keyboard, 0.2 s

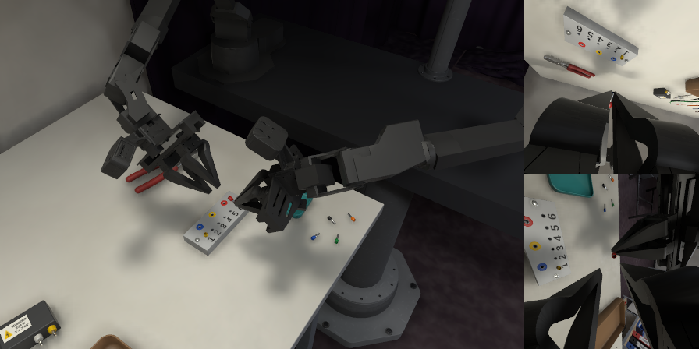R -90 486 451, 64 64 -41, 63 -75 -20, 23. L -40 508 438, -77 59 23, -30 -3 -95, 3. Camera 1433, 0 71 70, 100 1 0

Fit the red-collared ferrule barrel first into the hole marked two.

R> d7 f2 s2 l1 L> a1 x3
